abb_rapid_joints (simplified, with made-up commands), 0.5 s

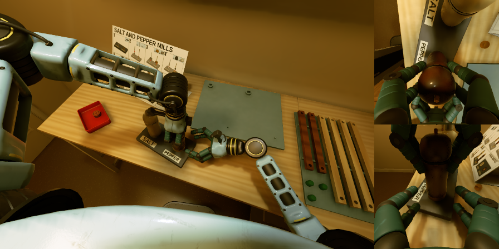R joints -6 22 -24 113 77 -59 24, 367 19 81, 12 92 -37, 99 -13 0, 65, tips 19 -41 131, 19 41 131, -19 40 131, -19 -41 131. L joints 105 30 -116 118 -87 69 76, 375 78 126, 0 2 -100, 99 -13 -1, 35, tips 19 26 131, 19 -26 131, -19 -27 130, -19 27 130. Torso joints 781. Base. Camera 122 9 607, 53 7 -84, 13 -99 0
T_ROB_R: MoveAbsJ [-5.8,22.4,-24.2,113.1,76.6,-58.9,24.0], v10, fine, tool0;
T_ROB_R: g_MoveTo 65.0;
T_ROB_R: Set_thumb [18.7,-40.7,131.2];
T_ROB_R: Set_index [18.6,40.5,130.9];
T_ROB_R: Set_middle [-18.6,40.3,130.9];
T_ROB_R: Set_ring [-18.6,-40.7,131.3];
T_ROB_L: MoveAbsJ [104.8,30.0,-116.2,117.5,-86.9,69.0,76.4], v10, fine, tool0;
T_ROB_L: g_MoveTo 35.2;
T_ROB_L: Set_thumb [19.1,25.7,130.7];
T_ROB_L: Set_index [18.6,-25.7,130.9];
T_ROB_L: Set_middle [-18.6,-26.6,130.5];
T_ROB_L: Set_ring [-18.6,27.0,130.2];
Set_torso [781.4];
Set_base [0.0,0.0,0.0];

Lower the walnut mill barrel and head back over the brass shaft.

T_ROB_R: MoveAbsJ [-5.8,22.4,-24.2,113.0,76.6,-58.9,23.9], v10, fine, tool0;
T_ROB_R: g_MoveTo 65.5;
T_ROB_R: Set_thumb [18.7,-40.9,131.2];
T_ROB_R: Set_index [18.6,40.9,131.0];
T_ROB_R: Set_middle [-18.6,40.7,130.9];
T_ROB_R: Set_ring [-18.6,-41.1,131.3];
T_ROB_L: MoveAbsJ [104.3,29.8,-116.5,117.4,-87.6,68.6,76.7], v10, fine, tool0;
T_ROB_L: g_MoveTo 40.2;
T_ROB_L: Set_thumb [18.9,29.2,130.9];
T_ROB_L: Set_index [18.6,-29.2,131.1];
T_ROB_L: Set_middle [-18.6,-30.2,130.6];
T_ROB_L: Set_ring [-18.6,30.5,130.4];
Set_base [-0.1,0.0,0.0];
